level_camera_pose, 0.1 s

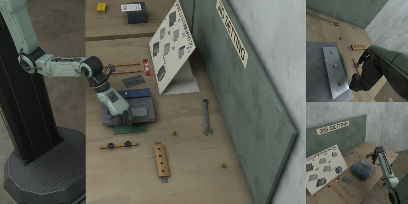R -138 1145 1057, -2 100 -1, 75 1 -67, 25, tips 22 26 129, 22 86 131, 8 52 90, -13 48 80. Base. Camera 1223, 0 70 72, 100 0 0
R465786514498600499575501433025t500500500i500500500m500500500r500500500 B500500500

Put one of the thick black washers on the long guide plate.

R463786509498600499587501450020t501503499i500496499m500500499r500500499
